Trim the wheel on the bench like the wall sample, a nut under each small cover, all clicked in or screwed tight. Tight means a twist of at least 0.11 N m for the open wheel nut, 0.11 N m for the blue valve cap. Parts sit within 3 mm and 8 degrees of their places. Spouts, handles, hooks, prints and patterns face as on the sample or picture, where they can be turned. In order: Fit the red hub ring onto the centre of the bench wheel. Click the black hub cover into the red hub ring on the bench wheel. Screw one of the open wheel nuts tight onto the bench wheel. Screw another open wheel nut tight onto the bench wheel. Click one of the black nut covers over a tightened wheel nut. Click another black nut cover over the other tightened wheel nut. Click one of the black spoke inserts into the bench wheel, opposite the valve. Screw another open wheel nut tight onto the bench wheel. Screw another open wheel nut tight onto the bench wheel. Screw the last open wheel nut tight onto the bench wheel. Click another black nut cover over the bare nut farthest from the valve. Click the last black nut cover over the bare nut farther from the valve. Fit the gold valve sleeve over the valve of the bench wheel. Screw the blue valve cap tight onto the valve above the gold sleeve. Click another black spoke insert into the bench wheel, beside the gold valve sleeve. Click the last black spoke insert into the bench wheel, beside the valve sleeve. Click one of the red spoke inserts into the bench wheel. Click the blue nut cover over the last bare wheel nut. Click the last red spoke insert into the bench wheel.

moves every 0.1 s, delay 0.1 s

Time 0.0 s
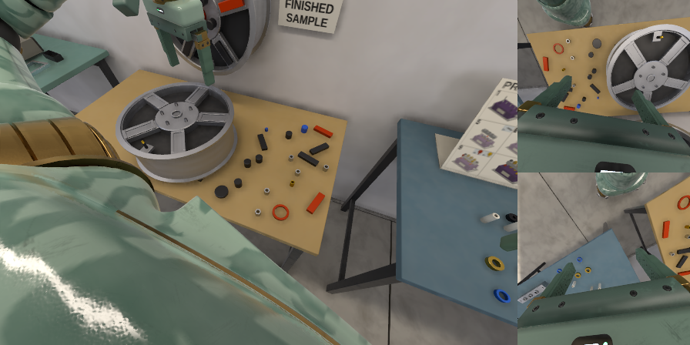C556 R600575260500600499422500563110e624529193 L460558355500600501422500563110e398527325 E540556

hold
R503498497 L503499502
R509495492500500500485 L509499506500500500460
R517491485 L515498510500500500460e513487509
R525487479500500500481 L520497514500500500470e518486512
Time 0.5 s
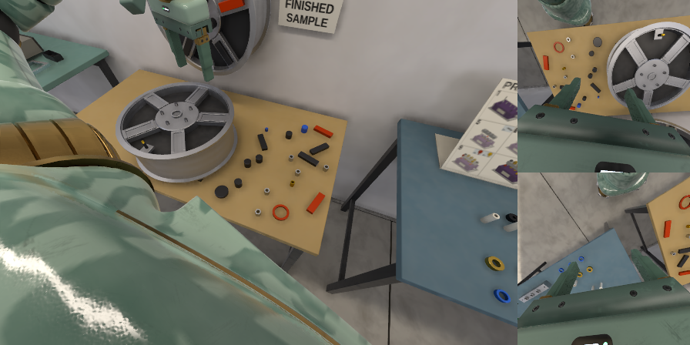C556 R604573257500600499422500563095e624529188 L463558358500600500422500563070e401524327 E540556

R531484474 L520497514
R534482471500500500481 L517497512500500500500
R534481471 L511500508
R533481471500500500493 L505502503
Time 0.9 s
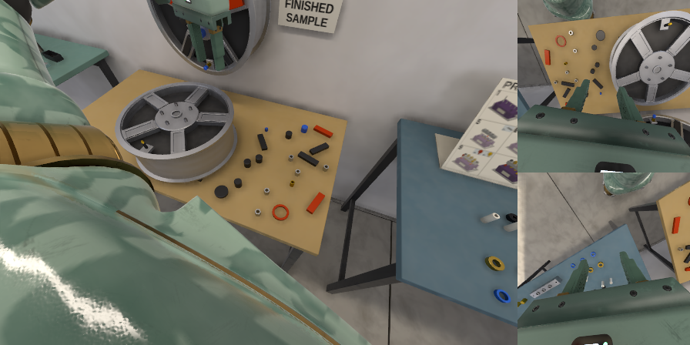C556 R619565245499600500422499563057e622528175 L471557363500600500422500563050e407518332 E540556

R531483473 L501502501
R528485477
R523488481
R518491485
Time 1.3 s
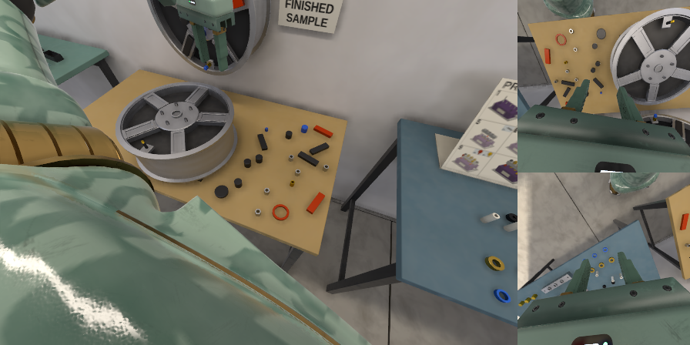C556 R631558235499600500422499563050e620527168 L471558364500600500422500563050e408518332 E540556

R512495490
R505499495
R502501498500500499500
hold
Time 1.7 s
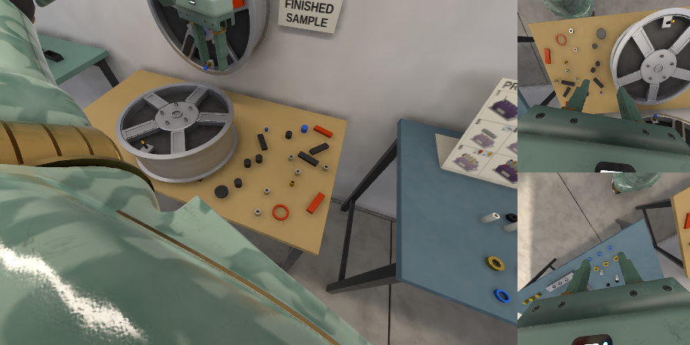C556 R635558232500600500422500563050e619528166 L471558364500600500422500563050e408518332 E540556

hold
R499500500
R499502500 L500502500
R500507500e501507501 L500507500e500510502
R500513500e502514501 L500513500e501520503
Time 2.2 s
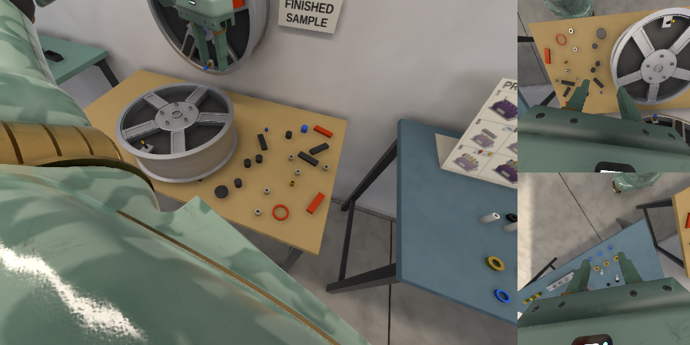C556 R635558232500600500422500563050e619529166 L471558364500600500422500563050e408520332 E540556

R500519500e502520501 L500519500e501526504
R500523501e502521501 L500522500e501528504
R500524500499500500500e502520500 L500524500e500526503
R500520500e502519501 L500520500e501524503
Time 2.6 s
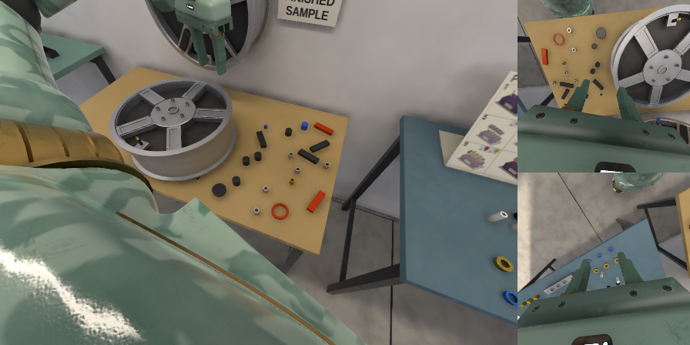C556 R633560231500600500422500563050e618530164 L470560362500600500422500563050e406524332 E540556

R500519500e502520501 L500519500e501524503
R500520500e502522500 L500520500e501525503
R500520500e502523500 L500520500e501526504
R500518500e502521500 L500518500e501524503
